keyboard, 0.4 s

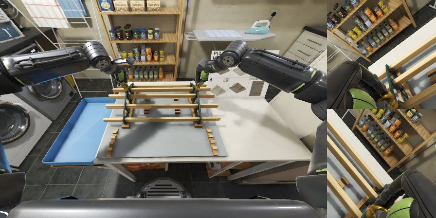R 188 359 473, -1 100 0, -33 0 94, 0, tips 15 42 122, 20 53 125, 4 56 125, -13 50 122, -27 52 109. L -207 359 469, 0 100 -1, 3 -1 -100, 0, tips 17 -42 123, 21 -54 125, 4 -53 124, -13 -49 122, -27 -51 109. Base. Head 0 50. Camera 550, 0 77 64, 100 0 0

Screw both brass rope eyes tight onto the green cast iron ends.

R> w2 e34 thumb 0 -1 1 index 0 -1 -1 middle 0 -1 -1 little 0 -1 0 L> a1 r1 s2 e36 thumb 0 1 0
